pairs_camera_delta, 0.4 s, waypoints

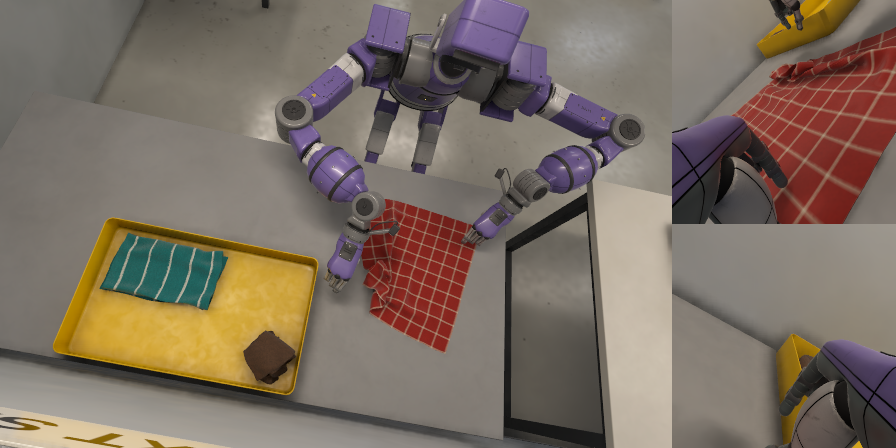R 8 148 1023, -23 57 79, -37 70 -61, 18, tips 15 24 124, 15 70 125, 6 43 74, -10 41 66. L 399 33 1186, -22 44 87, 67 -58 46, 24, tips 15 -20 124, 15 -75 125, 7 -44 75, -10 -40 66. Base. Camera 1882, 12 -36 -93

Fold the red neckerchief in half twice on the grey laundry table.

R: position x=+43 y=-6 z=+21 rotation rx=-0.1 ry=-0.9 rz=-2.1 grip=-1 thumb thumb_x=+0 thumb_y=+0 thumb_z=+0 index index_x=-1 index_y=+0 index_z=+0 middle middle_x=+0 middle_y=+0 middle_z=+0 ring ring_x=+0 ring_y=+0 ring_z=+0 | L: position x=+1 y=+1 z=+6 rotation rx=-0.2 ry=+0.4 rz=+0.2 grip=+12 thumb thumb_x=-1 thumb_y=+12 thumb_z=+1 index index_x=+0 index_y=+1 index_z=+0 middle middle_x=+0 middle_y=+0 middle_z=-1 ring ring_x=+0 ring_y=+0 ring_z=+0 | base forward=+0 left=+0 turn_left=+0.0
